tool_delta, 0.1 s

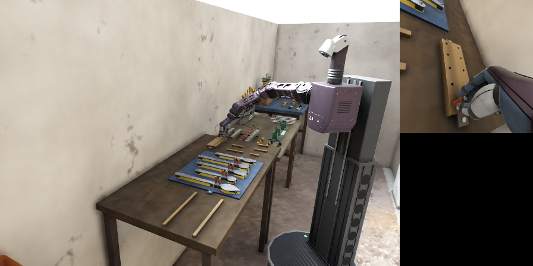R 177 597 1736, 0 100 0, -92 0 -38, 5, tips 12 31 104, 20 49 106, 5 47 105, -8 34 54, -18 33 49. Base. Camera 1462, 0 32 95, 100 -1 0

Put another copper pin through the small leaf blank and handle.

R500500496500500500495t501508498i499493498m500498499r500500498l501500498 B500500500
